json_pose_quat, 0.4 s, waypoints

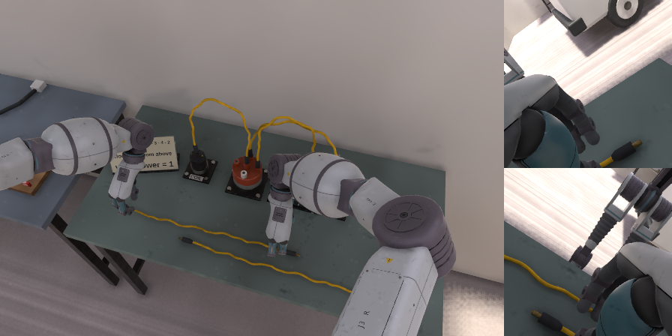R 605 -104 67, -2 -1 -100, -100 0 2, 20, tips 21 38 153, 33 78 155, 9 78 155. L 607 400 64, -1 1 -100, 100 -2 -1, 20, tips 21 -38 153, 34 -78 155, 9 -78 155. Camera 143 -172 1149, 53 17 -83, 29 -96 -2
{"right": {"position": [0.605, -0.104, 0.067], "rotation": [0.008, 0.708, -0.706, -0.004], "gripper": 0.020, "thumb": [0.021, 0.038, 0.153], "index": [0.033, 0.078, 0.155], "middle": [0.009, 0.078, 0.155]}, "left": {"position": [0.607, 0.400, 0.064], "rotation": [0.006, -0.713, -0.702, 0.000], "gripper": 0.020, "thumb": [0.021, -0.038, 0.153], "index": [0.034, -0.078, 0.155], "middle": [0.009, -0.078, 0.155]}}

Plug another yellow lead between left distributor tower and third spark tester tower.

{"right": {"position": [0.606, -0.130, 0.027], "rotation": [0.010, 0.708, -0.706, -0.004], "gripper": 0.019}, "left": {"position": [0.605, 0.427, 0.027], "rotation": [0.005, -0.708, -0.706, 0.001], "thumb": [0.021, -0.038, 0.154], "middle": [0.010, -0.079, 0.155]}}
